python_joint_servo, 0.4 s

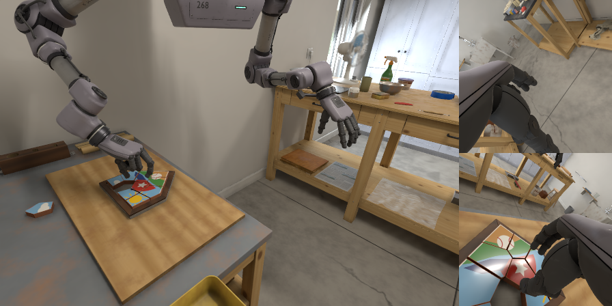R joints -53 53 120 87 -33 -77, 158 -315 82, 6 12 -99, 40 90 14, 50, tips 15 14 124, 23 79 125, 5 79 125, -11 40 66, -27 38 59. L joints -30 4 130 -9 -64 2, 306 321 161, -2 19 -98, -100 -2 1, 96, tips 15 12 123, 26 -105 124, 5 -106 125, -16 -106 122, -40 -102 103. Torso joints 710. Base. Camera 846 -337 485, -80 39 -46, 42 91 3
right.servo_j([-0.929, 0.923, 2.098, 1.515, -0.574, -1.351])
right.gripper.move(0.050)
right.move_thumb(0.015, 0.014, 0.124)
right.move_index(0.023, 0.079, 0.125)
right.move_middle(0.005, 0.079, 0.125)
right.move_ring(-0.011, 0.040, 0.066)
right.move_little(-0.027, 0.038, 0.059)
left.servo_j([-0.523, 0.070, 2.269, -0.155, -1.120, 0.035])
left.gripper.move(0.096)
left.move_thumb(0.015, 0.012, 0.123)
left.move_index(0.026, -0.105, 0.124)
left.move_middle(0.005, -0.106, 0.125)
left.move_ring(-0.016, -0.106, 0.122)
left.move_little(-0.040, -0.102, 0.103)
torso.move(0.710)
base.move(0.000, 0.000, 0.000)

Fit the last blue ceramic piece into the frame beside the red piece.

right.servo_j([-0.912, 0.913, 2.092, 1.486, -0.539, -1.274])
right.gripper.move(0.056)
right.move_thumb(0.015, 0.010, 0.124)
right.move_index(0.024, 0.083, 0.125)
right.move_middle(0.005, 0.084, 0.125)
